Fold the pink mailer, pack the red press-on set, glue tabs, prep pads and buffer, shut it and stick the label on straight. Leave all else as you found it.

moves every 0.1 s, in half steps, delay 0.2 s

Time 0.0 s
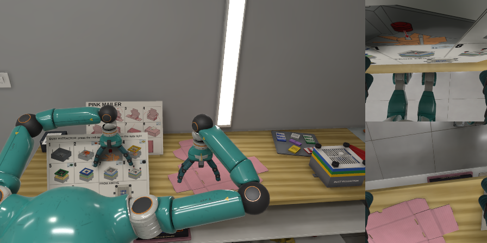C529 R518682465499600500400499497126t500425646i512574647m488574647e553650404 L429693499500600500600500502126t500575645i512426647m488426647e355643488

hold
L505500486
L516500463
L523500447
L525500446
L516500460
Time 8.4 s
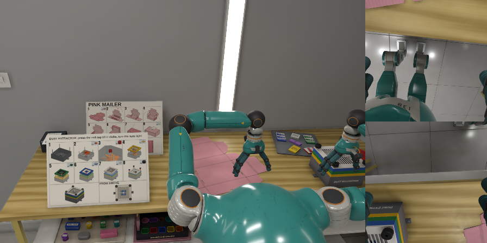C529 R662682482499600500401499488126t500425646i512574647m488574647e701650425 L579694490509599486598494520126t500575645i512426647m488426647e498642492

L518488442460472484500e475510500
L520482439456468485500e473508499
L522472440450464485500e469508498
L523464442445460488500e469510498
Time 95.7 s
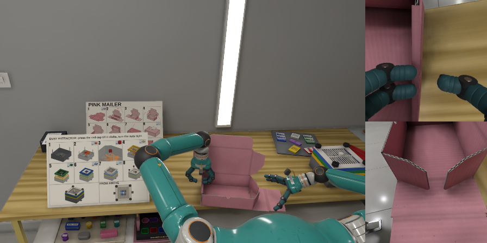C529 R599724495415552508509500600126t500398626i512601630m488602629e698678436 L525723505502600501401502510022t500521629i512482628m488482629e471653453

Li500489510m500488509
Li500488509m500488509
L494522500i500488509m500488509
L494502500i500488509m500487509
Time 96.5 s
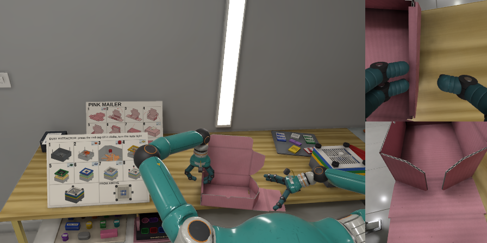C529 R599725496415552508509500600126t500398626i512601630m488602629e698678436 L524718506500600499400500510034t500521629i512470638m488470638e471651452

L525496500i500509493m500510493
L530498501e518494507
L521498501e518492507
L508500500i500501499
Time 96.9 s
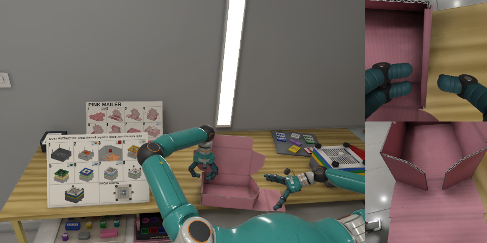C529 R599724496415552508509500600126t500398626i512601630m488602629e698678436 L528716505500600499400500510026t500521629i512478632m488478632e474650453

hold
hold
hold
Lt500504503i500497503m500497503
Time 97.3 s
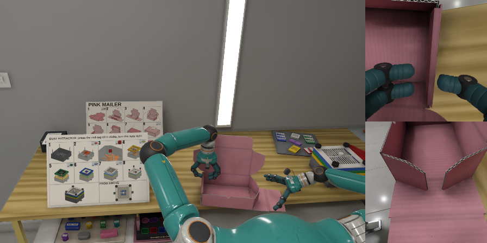C529 R599724496415552508509500600126t500398626i512601630m488602629e698678436 L530715505500600499400500510024t500521629i512480631m488480631e476649454

Lt500516513i500484513m500484513
Lt500534517i500464517m500464517
Lt500543513i500453512m500453512
Lt500535505i500466504m500466504
Lt500524499i500481499m500481499
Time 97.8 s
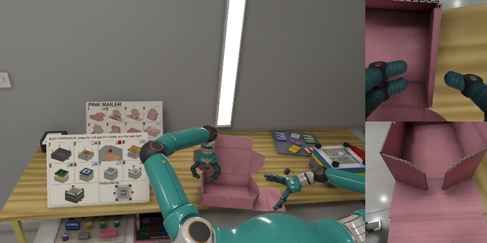C529 R599725496415552508509500600126t500398626i512601630m488602629e698678436 L530715505500600499400500510071t500544645i512456647m488456647e476649454

Lt500511498i500492498m500492498
hold
hold
Rt500502502i500499501m500498502
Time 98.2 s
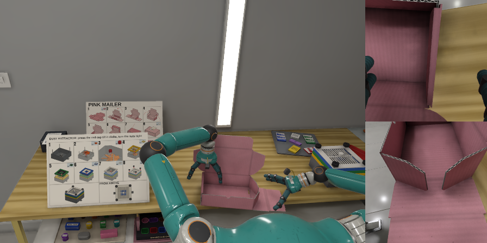C529 R599725496415552508509500600126t500398626i512601630m488602629e698678436 L530715505500600499400500510126t500574646i512429647m488429647e476649454

Rt500509508i500492506m500490507 Li500499500m500499500
Rt500518515i500482513m500480514
Rt500523517i500476515m500476515
Rt500519512i500480511m500480511
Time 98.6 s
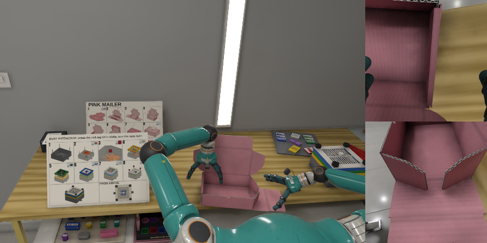C529 R599725496415552508509500600126t500401628i512599631m488600631e698678436 L530715505500600499400500510126t500575646i512426647m488426647e476649454

Ri500488506m500488506
hold
hold
R504502499507490496500t500502501i500496501m500497501 L514528505500500506500
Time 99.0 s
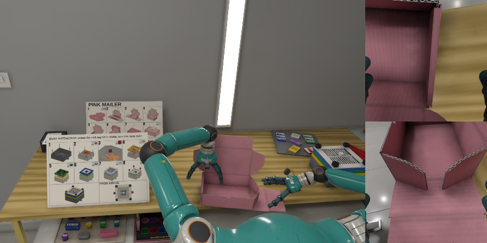C529 R599725496415552508509500600126t500423644i512576645m488576646e698678436 L530715505500600499400500510126t500575646i512426647m488426647e476649454

R508502497515482493500t500510500i500488500m500489500 L527556510500502508500
R513504498521476490500t500512500i500487500m500488500 L530574507500502506500
R514506497525472488500t500511500i500489500m500489500 L524576501501500504500
R513504496527470487500t500508500i500488500m500489500 L514562497e516526513
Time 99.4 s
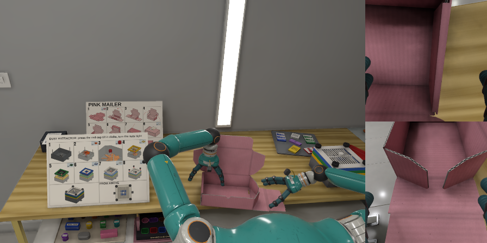C529 R600725495416554505501492600119t500431646i512567647m488567647e698679437 L534723507496600499401496511126t500575646i512426647m488426647e481654458

R514504497527470487500t500506500i500488500m500489500 L507542498e510514507
R514504497527472487500t500506500i500488500m500489500 L504532501
R514506494527472487500t500506500i500488498m500489500 L503528500
R514504497527470487500t500507500i500488493m500489496 L501528499
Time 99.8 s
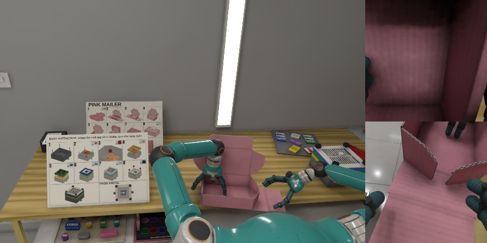C529 R603726494421562499477473594094t500441646i512552647m488554647e697679438 L536735506495600500401495510126t500575646i512426647m488426647e483658459

R514506500524470487500t500508500i500487488m500489492
R514506500524472487500t500509499i500488486m500487485
R516506498525472488500t500509496i500496493m500490487
R516506498527470487500t500509492i500497495m500497493
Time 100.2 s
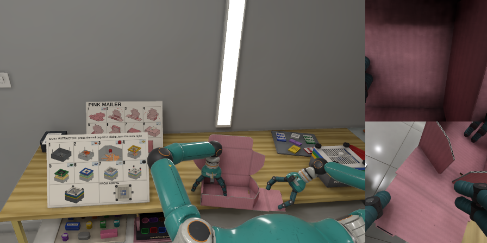C529 R606727493429570496455459579070t500450646i512536638m488539642e697678439 L536736506499600500401499511126t500575646i512425646m488426646e482659459

R513506498527470487500t500509489m500498497 Li500501500
R513506498525472488500t500511488i500501500m500501500e499486501
R514506497525472488500t500511496i500496499m500495498
R516504498525472486500t500498502i500500499m500499499
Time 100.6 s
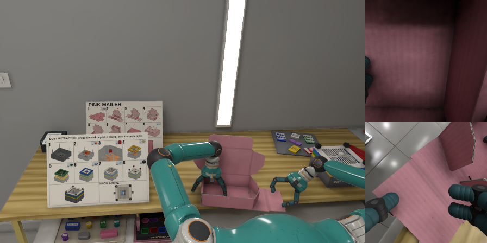C529 R609729492437577496435450557052t500462637i512531631m488532631e697677439 L536736506499600500401499511126t500575646i512426646m488426647e482659459

R514506497525470486500t500499499 Lt500500499i500501501m500501500
R514506497527470487500t500502497i500498499m500498499
R514506497525472488500t500510496i500492498m500493498
R513504498521476490500t500501497i500501501m500501501
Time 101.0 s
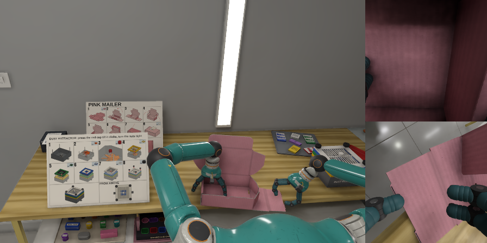C529 R612730491445584500420448531047t500466634i512531630m488530630e697675438 L537736506499600500401499511126t500575645i512426646m488426646e482659459

R510508498518480490500i500503501m500503501 Lt500500501
R506522500511488494500 Li500501501
R500536500 Lm500501501
R497544503
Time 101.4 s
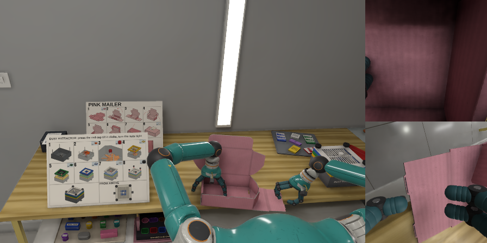C529 R615731490452587505413451509043t500469630i512530630m488530630e698674436 L537736507500600500401500511126t500575645i512426646m488426646e482659459

R497540503
R499526501
Li500502501
hold
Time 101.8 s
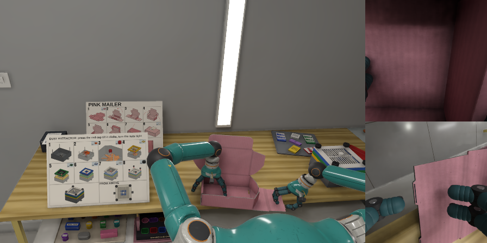C529 R614740490452587505413451508045t500468630i512531631m488531630e697678437 L536736507500600500401500511126t500575646i512426647m488426646e482659459

Lm500501501
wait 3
R503502503
Lt500500499
R501502501
hold
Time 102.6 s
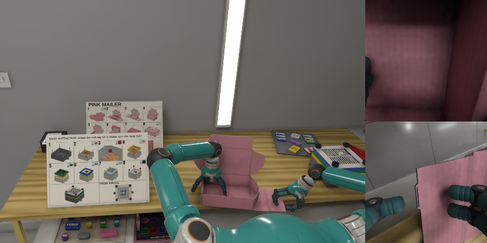C529 R614740490452587505413451508045t500468630i512531631m488531630e697678437 L536736507500600500401500511126t500575646i512426647m488426647e482659459

hold
R480500503 Lt500500501m500501500
R460498506
R455490509500500494500
R462482510498500487500
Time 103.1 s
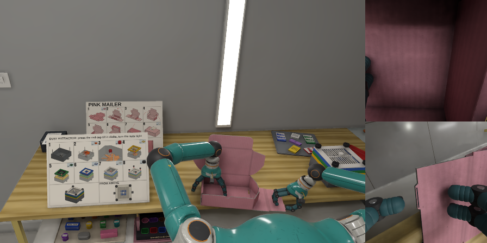C529 R613740490452587505413451508045t500468630i512531631m488531630e697678438 L537736506500600500401500511126t500575645i512426647m488426647e482659459

R475476520497500480500
R488472533497500475500
R486482537497500477500 Lt500499500
R479496536498500484500e455502546
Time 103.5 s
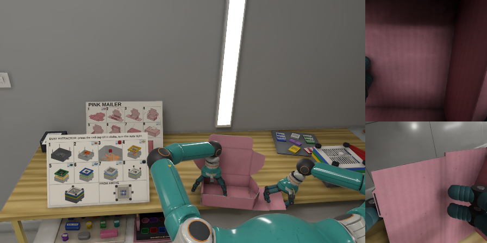C529 R604735493462592503408462508046t500468630i512531631m488531630e688682450 L537736506499600500401499511126t500576646i512426647m488426646e482659459

R471500524500500492500
R465494513500500494500
R475478506498500487500 Li500502500
R486460503500500483500t500502500
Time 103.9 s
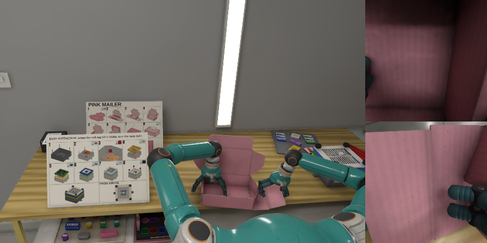C529 R601734499472596503405471509047t500467630i512531631m488531630e681683457 L537736507499600500401499511126t500575646i512426647m488426647e482659459

R493448502500498497500
R496442501500498514500t500503499
R489440503500500520500 Lm500501501
R473444505502500518500 Lt500501500
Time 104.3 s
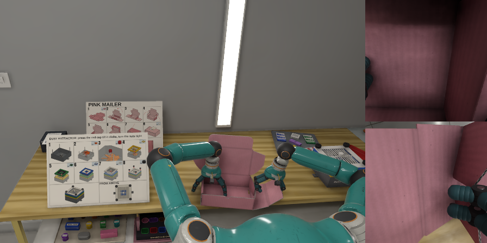C529 R597724499476597502403476508046t500467630i512531631m488531630e677679461 L537736506500600500401500511126t500575646i512426646m488426646e482659459

R460450506502500518500 L501522499i500502502
R453458508502500516500
R448466508500500511500t500503498
R442474508500500511500 Lt500499500
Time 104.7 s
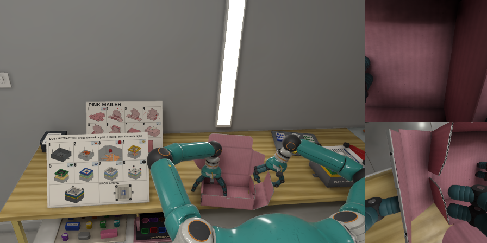C529 R592714499464593503407464508047t500467630i512531631m488531630e676678461 L537736507499600501401499511126t500576645i512426646m488426646e482659459

R439484508500500508500e462496525
R439492508500500506500
R438500509500500506500t500499501
R439510508502500507500
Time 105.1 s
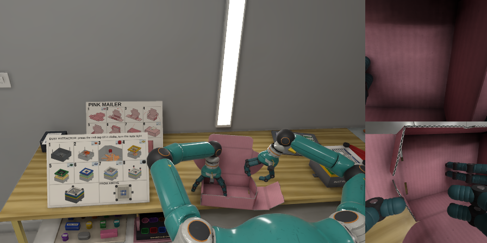C529 R579707500457590503410457507044t500469628i512531631m488531630e669677466 L537736507500600500401500511126t500575645i512426647m488426647e482659459

R441520506502500507500 Li500503501
R446526506500500508500
R466526506500500511500t500499500
R493516504502500516500 Lm500501500
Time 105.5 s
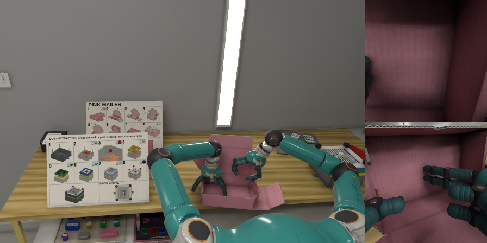C529 R564709501452588504412452507045t500469629i512531631m488531630e658681472 L537736507500600500401500511126t500575645i512426647m488426647e482659459

R531494500503500517500
R562476496502500516500
R573472496500500511500
R565478496500500508500
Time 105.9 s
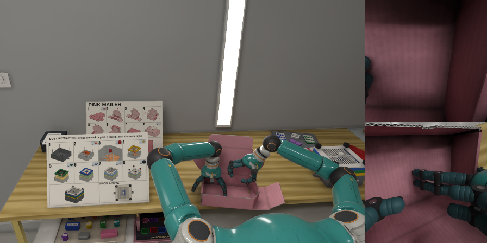C529 R563711502444583505417444507046t500468629i512531631m488531630e662684470 L537736507500600500401500511126t500575645i512426647m488426646e482659459

R538490498
hold
hold
R500502503 Lm500501501
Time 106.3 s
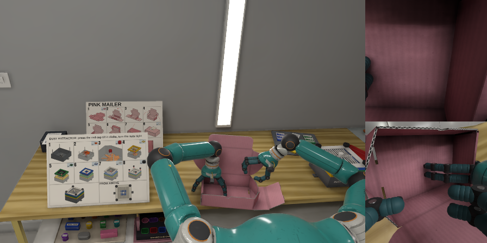C529 R576706500439579505421439506046t500468629i512531631m488531630e675683462 L537736507500600500401500511126t500575645i512426647m488426646e482659459

R504504504
R520522514503500491500
R537544522504500482500e506492497
R544558526504502479500
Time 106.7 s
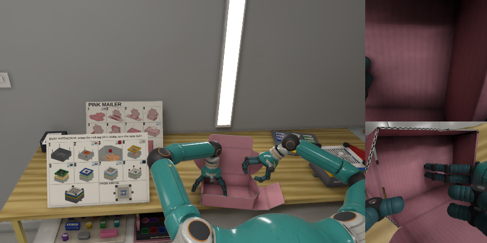C529 R577706501439579505421439506046t500468629i512531631m488531630e675683462 L537736507500600500401500511126t500575645i512426646m488426647e482659459

R540564528504502482500
R524570521503500489500
R503568514
R470544510
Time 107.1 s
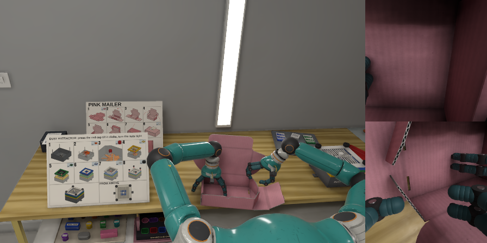C529 R585717506450586509414450505046t500468629i512531631m488531630e676683461 L537736507500600500401500511126t500575645i512426646m488426647e482659459

R444518506
R429504509
R431502516
R441502523
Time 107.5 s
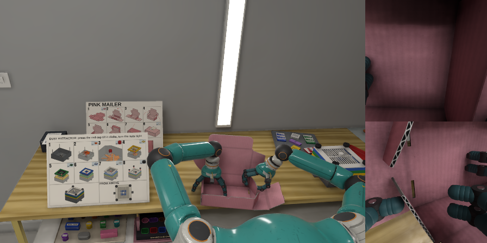C529 R577727508452587509413451505046t500468629i512531631m488531630e668689466 L537736507500600500401500511126t500575645i512426647m488426647e482659459

R459502525
R497502500t500501500
R534500474e539490483
R560500461
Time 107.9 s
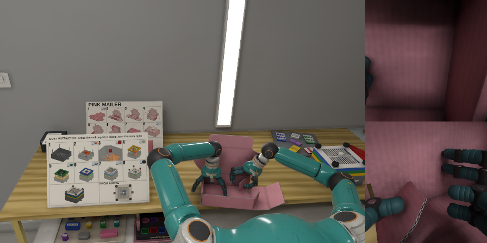C529 R567727511452587509413452505046t500467629i512531631m488531630e660690470 L537736507500600500401500511126t500575645i512426647m488426647e482659459

R570500459
R572500461 Lt500500501m500501500
R565500462
R538500456
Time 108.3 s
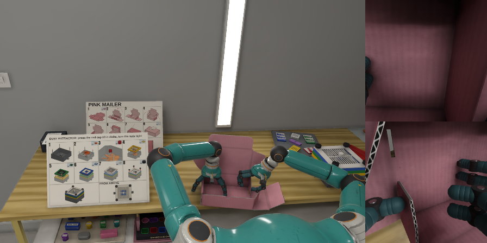C529 R578727504452587509413451505046t500468629i512531631m488531630e671688464 L537736507500600500401500511126t500575645i512426647m488426647e482659459

R505502452
R476502473 Lt500499500
R456504496
R445504508 Lt500499500
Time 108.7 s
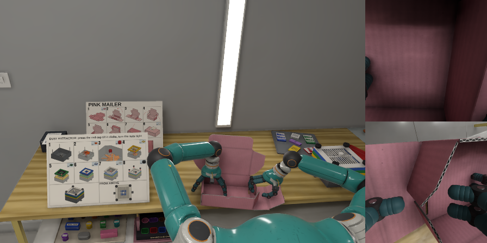C529 R586726494452587509413451505045t500468629i512531631m488531630e681686456 L537736507499600500401499511126t500576646i512426646m488426646e482659459

R442504508 Lm500502501
R443502504
R448502496e457502527
R455502489 Li500504502
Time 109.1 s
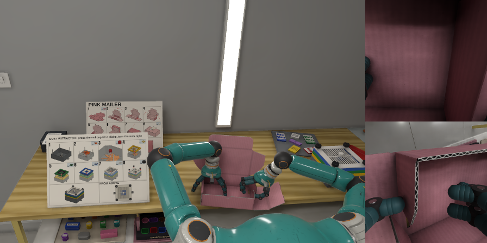C529 R573727494452587509413452505045t500468629i512531631m488531630e670690464 L537736507499600500401499511126t500575646i512426646m488426646e482659459

R466500489
R504494504
R544486521
R571474527 Lt500499499
